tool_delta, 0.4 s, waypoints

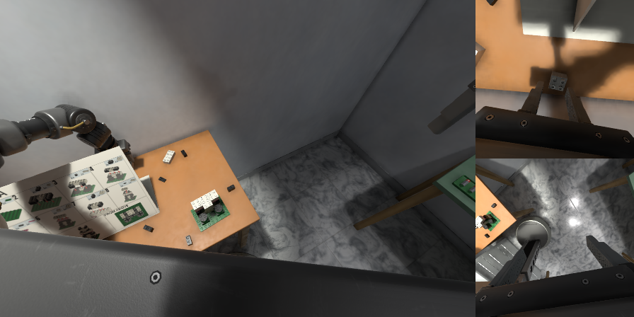R 381 218 213, 0 100 0, 100 0 8, 110. L -488 685 441, -4 99 13, -95 1 -33, 40. Camera 739, 0 83 55, 100 0 0

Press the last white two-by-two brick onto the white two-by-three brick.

R500501501500500500500 L501507505499500500500
